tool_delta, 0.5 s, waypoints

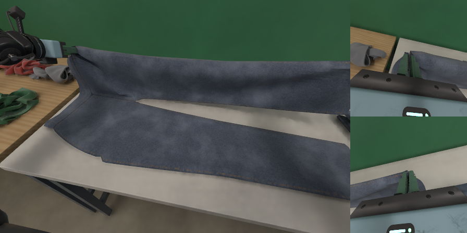R 534 175 382, 16 39 91, 99 0 -17, 5. L -389 201 551, 17 39 91, 98 1 -19, 7. Base. Head 10 45. Camera 1223, 0 71 71, 100 0 0

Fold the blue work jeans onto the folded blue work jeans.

R500500500500500500501 L500500500500500500499 E500500
